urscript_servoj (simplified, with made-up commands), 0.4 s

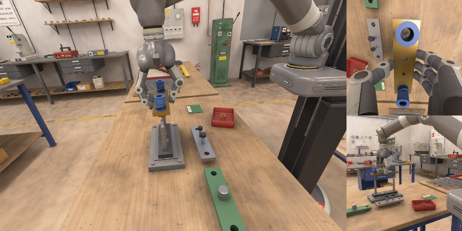R joints -28 47 -2 58 -24 89 -9, 684 317 1060, -1 0 -100, 99 14 -1, 44, tips 0 -34 175, 30 32 178, 0 33 178, -30 33 178. Torso joints 783. Camera 591 803 1261, 10 -87 -48, -99 -8 -7
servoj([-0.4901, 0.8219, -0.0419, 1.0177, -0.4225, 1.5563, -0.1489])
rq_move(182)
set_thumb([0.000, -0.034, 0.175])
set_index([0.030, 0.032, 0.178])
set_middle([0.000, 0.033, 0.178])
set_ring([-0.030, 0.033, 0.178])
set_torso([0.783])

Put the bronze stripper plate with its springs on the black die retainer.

servoj([-0.4884, 0.8259, -0.0421, 1.0175, -0.4196, 1.5425, -0.1450])
rq_move(207)
set_thumb([0.000, -0.003, 0.164])
set_index([0.030, 0.015, 0.173])
set_middle([0.000, 0.014, 0.173])
set_ring([-0.030, 0.015, 0.173])
